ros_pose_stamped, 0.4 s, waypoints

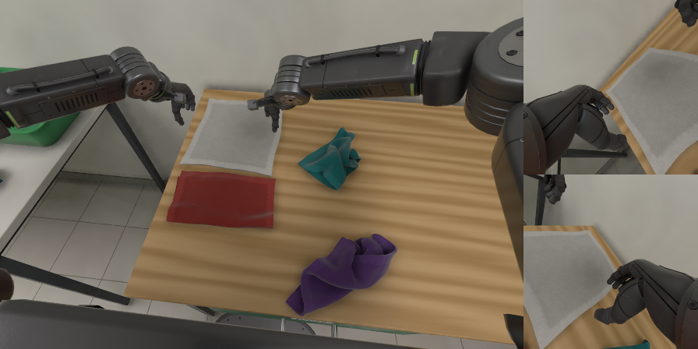R 604 31 932, -1 0 -100, 95 30 0, 46, tips 13 10 105, 18 69 105, 4 68 105, -10 69 103, -23 70 92. L 605 262 931, 0 0 -100, -99 14 0, 46, tips 12 -10 104, 18 -69 105, 3 -69 105, -10 -69 102, -23 -70 91. Base. Head 6 55. Camera 126 8 1370, 57 6 -82, 10 -99 0
right_pose: {position: {x: 0.6043, y: 0.0308, z: 0.9316}, orientation: {x: -0.590, y: -0.807, z: 0.001, w: 0.003}}
right_gripper: {position: 0.0459}
right_thumb: {thumb_x: 0.0127, thumb_y: 0.0099, thumb_z: 0.1045}
right_index: {index_x: 0.0177, index_y: 0.0686, index_z: 0.1054}
right_middle: {middle_x: 0.0037, middle_y: 0.0683, middle_z: 0.1050}
right_ring: {ring_x: -0.0101, ring_y: 0.0690, ring_z: 0.1026}
right_little: {little_x: -0.0232, little_y: 0.0703, little_z: 0.0919}
left_pose: {position: {x: 0.6046, y: 0.2618, z: 0.9314}, orientation: {x: 0.656, y: -0.755, z: -0.001, w: 0.001}}
left_gripper: {position: 0.0461}
left_thumb: {thumb_x: 0.0124, thumb_y: -0.0099, thumb_z: 0.1043}
left_index: {index_x: 0.0177, index_y: -0.0687, index_z: 0.1051}
left_middle: {middle_x: 0.0035, middle_y: -0.0686, middle_z: 0.1051}
left_ring: {ring_x: -0.0103, ring_y: -0.0690, ring_z: 0.1025}
left_little: {little_x: -0.0232, little_y: -0.0703, little_z: 0.0914}
base: {forward: 0.0000, left: 0.0000, turn_left: 0.000}
head: {pan: 0.103, tilt: 0.960}

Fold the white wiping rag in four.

right_pose: {position: {x: 0.6043, y: 0.0308, z: 0.8664}, orientation: {x: -0.590, y: -0.807, z: 0.002, w: 0.003}}
right_gripper: {position: 0.0462}
right_thumb: {thumb_x: 0.0127, thumb_y: 0.0097, thumb_z: 0.1045}
right_index: {index_x: 0.0177, index_y: 0.0688, index_z: 0.1054}
right_ring: {ring_x: -0.0101, ring_y: 0.0684, ring_z: 0.1026}
right_little: {little_x: -0.0232, little_y: 0.0705, little_z: 0.0919}
left_pose: {position: {x: 0.6050, y: 0.2620, z: 0.8663}, orientation: {x: 0.656, y: -0.755, z: -0.001, w: 0.001}}
left_gripper: {position: 0.0457}
left_thumb: {thumb_x: 0.0125, thumb_y: -0.0104, thumb_z: 0.1042}
left_index: {index_x: 0.0176, index_y: -0.0682, index_z: 0.1050}
left_middle: {middle_x: 0.0035, middle_y: -0.0690, middle_z: 0.1050}
left_ring: {ring_x: -0.0103, ring_y: -0.0686, ring_z: 0.1025}
left_little: {little_x: -0.0232, little_y: -0.0704, little_z: 0.0914}
base: {forward: 0.0000, left: -0.0001, turn_left: 0.000}
